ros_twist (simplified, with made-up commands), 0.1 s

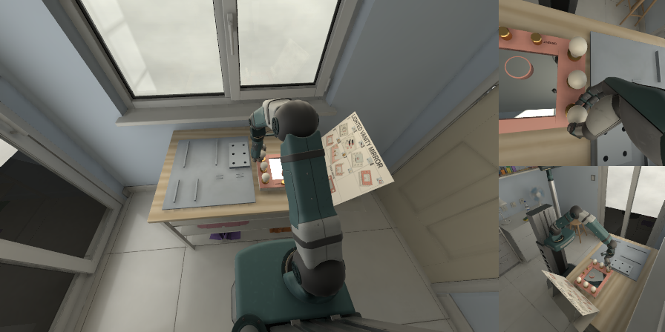R 622 42 847, 45 -40 -80, -60 53 -60, 33, tips 15 23 124, 24 71 125, 6 71 125. Base. Head -5 52. Camera 15 166 1528, 61 -6 -79, -9 -100 0

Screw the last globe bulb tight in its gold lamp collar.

twist: {linear: {x: 0.001, y: -0.005, z: -0.004}, angular: {x: 0.00, y: 0.01, z: -1.01}}
gripper: {position: 0.018}
thumb: {thumb_x: 0.000, thumb_y: 0.000, thumb_z: 0.000}
index: {index_x: 0.000, index_y: 0.000, index_z: 0.000}
middle: {middle_x: 0.000, middle_y: 0.000, middle_z: 0.000}
cmd_vel: {linear: {x: 0.000, y: 0.000}, angular: {z: 0.00}}
head: {pan: 0.00, tilt: 0.00}
